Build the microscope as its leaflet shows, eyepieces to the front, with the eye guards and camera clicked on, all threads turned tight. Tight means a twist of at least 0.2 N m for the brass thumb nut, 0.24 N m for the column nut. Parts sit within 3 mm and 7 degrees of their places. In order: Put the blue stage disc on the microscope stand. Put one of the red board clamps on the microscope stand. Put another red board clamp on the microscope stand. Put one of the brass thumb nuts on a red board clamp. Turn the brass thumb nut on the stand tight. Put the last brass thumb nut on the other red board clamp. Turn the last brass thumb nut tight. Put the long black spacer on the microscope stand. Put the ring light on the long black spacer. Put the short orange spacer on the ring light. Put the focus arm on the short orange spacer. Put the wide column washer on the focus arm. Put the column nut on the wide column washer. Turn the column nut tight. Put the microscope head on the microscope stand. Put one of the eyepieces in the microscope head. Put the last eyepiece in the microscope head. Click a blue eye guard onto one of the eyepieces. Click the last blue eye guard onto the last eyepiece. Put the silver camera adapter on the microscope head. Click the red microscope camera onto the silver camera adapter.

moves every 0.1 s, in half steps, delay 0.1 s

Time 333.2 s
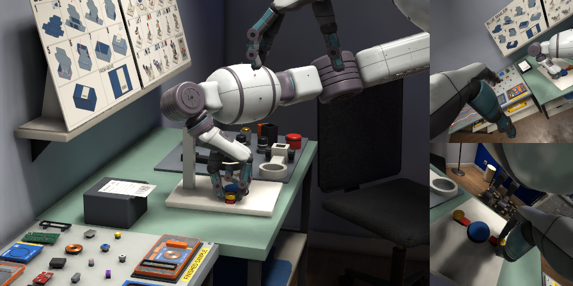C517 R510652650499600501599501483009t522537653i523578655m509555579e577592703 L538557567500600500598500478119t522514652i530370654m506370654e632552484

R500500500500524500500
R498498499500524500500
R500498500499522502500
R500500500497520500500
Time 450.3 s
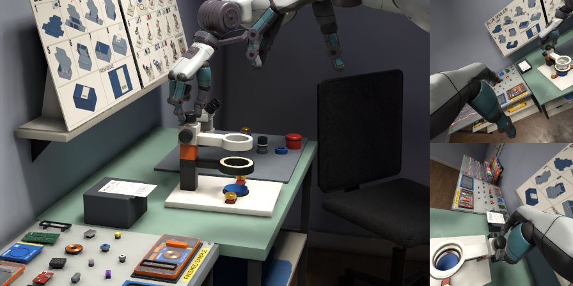C517 R483608673500600500426499432021t515530653i529586655m509556587e589537762 L538557567500600500598500478119t522514652i530370654m506370654e632552484

Rt492510500i507491500
Rt502510500i499490499
Rt509511499i494489497
Rt510507500i494492498
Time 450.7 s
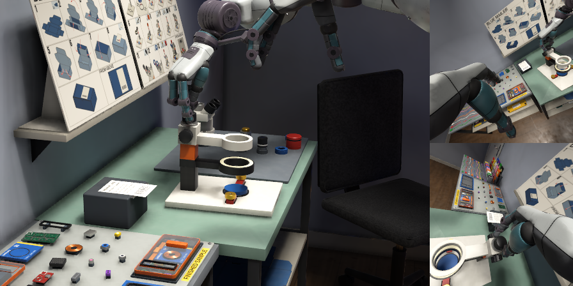C517 R483608673500600500426499432003t501541653i542574655m509556587e589537762 L538557567500600500598500478119t522514652i530370654m506370654e632552484

Rt510505500
Rt510505500i494494498
Rt511505499i494494497
Rt512505498i492495497
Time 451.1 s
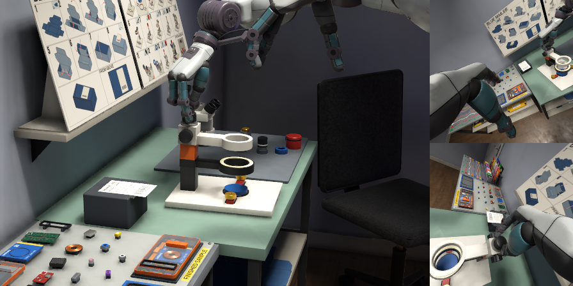C517 R483608673500600499426499432004t504541654i539575655m509556587e589537762 L537557567500600500598500478119t522514652i530370654m506370654e632552484

Rt513506498i492495497
Rt514507497i492494497
Rt513508497i493492497
Rt511509497i494491497
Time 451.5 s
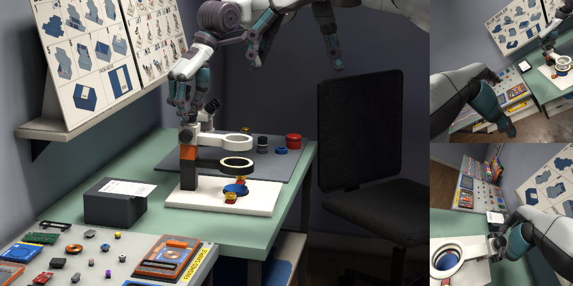C517 R483608673500600499426499432012t513535653i530580655m509556587e589537762 L537557567500600500598499478119t522514652i530370654m506370654e632552484

Rt505499500i495501500
Rt503497500i498503500
Rt501496500i500505500
Rt498497500i503503500
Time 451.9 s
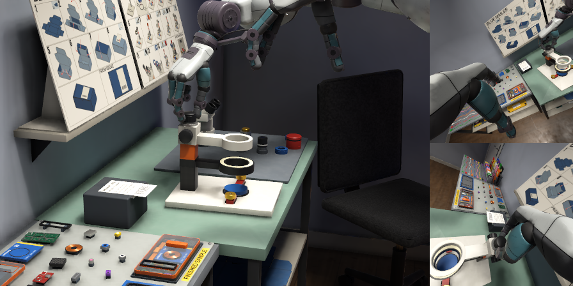C517 R483608673499600499426499432017t521532653i523583655m509556587e589537762 L537557567500600500598500478119t522514652i530370654m506370654e632552484

Rt490500500i509500500
Rt483505500i515495500
Rt482510500i517491500
Rt489510500i511491500
